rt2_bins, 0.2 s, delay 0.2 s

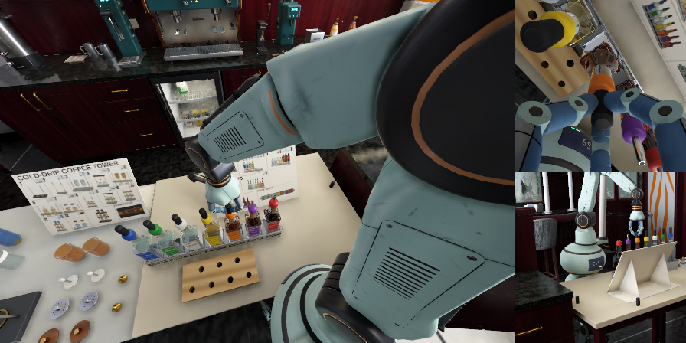R 315 159 1058, 0 0 -100, 28 -96 0, 11, tips 0 -11 146, 12 6 145, -13 8 146. Base. Camera 40 179 1552, 58 -26 -77, -41 -91 0

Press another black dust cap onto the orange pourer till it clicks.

0 128 128 126 128 128 128 255 128 114 136 145 136 140 110 138 141 128 128 128
